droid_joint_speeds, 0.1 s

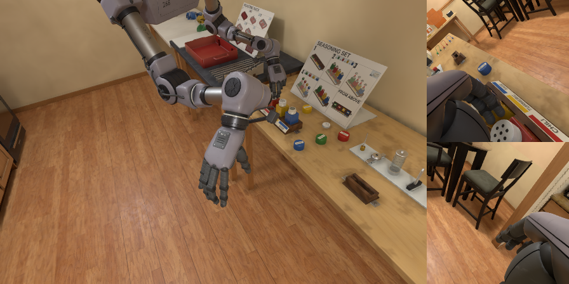R joints 31 5 74 -35 -96 85, 576 -420 324, 13 -4 -99, -2 -100 3, 96, tips 15 -12 123, 26 105 124, 5 106 125, -16 106 122, -40 102 103. L joints -25 25 108 49 -54 -48, 304 313 111, 0 1 -100, -70 71 1, 44, tips 16 -16 124, 23 -76 126, 5 -75 125, -12 -41 59, -27 -39 53. Torso joints 779. Base. Camera 833 -738 809, -53 55 -64, 79 60 -13

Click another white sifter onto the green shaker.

[0.00, 0.00, 0.00, 0.00, 0.01, 0.00, 0.00, 0.000, 0.000, 0.000, 0.000, 0.000, 0.000, 0.000, 0.000, 0.000, 0.000, 0.000, 0.000, 0.000, 0.000, 0.000, -0.09, 0.06, 0.15, -0.02, 0.00, 0.11, 0.39, 0.000, 0.000, 0.000, 0.002, -0.013, -0.005, 0.000, 0.000, 0.000, 0.001, 0.007, 0.024, 0.001, 0.005, 0.020, 0.003, 0.000, 0.000, 0.00]
